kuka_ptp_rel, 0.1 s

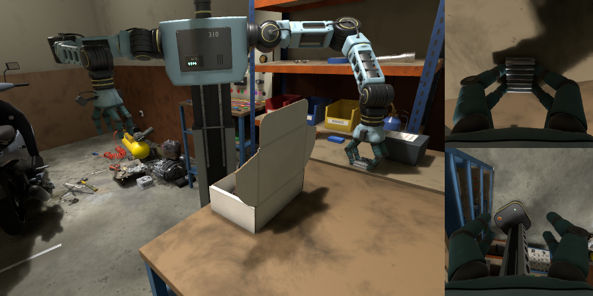R joints 110 87 -117 137 -95 84 -10, 329 -294 1031, 0 0 -100, -50 -86 0, 87, tips 19 -52 131, 19 52 132, -19 51 131, -19 -51 131. L joints 15 92 -50 96 -92 54 42, 339 516 877, 0 0 -100, 80 60 0, 37, tips 18 28 130, 19 -25 131, -19 -25 131, -19 28 131. Torso joints 795. Base. Camera 1058 67 1257, -92 -2 -39, 0 100 -6

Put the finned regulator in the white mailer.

R: GRIP(86.9)
L: PTP_REL {A1 0.40, A2 1.77, A3 0.32, A4 1.35, A5 1.21, A6 0.56, A7 -0.03}
L: GRIP(22.2)
